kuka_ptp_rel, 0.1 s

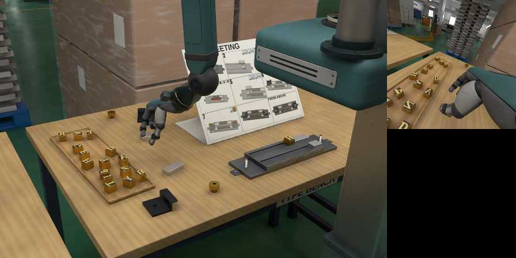R joints -27 71 115 -51 34, 481 246 935, 4 40 -92, 100 0 4, 21, tips 15 22 124, 15 72 126, 7 44 74. Torso joints 912. Base. Camera -449 706 1450, 76 -49 -43, -54 -84 1

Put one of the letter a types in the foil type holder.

PTP_REL {A1 -1.05, A2 1.97, A3 -3.62, A4 1.50, A5 1.43}
GRIP(20.3)
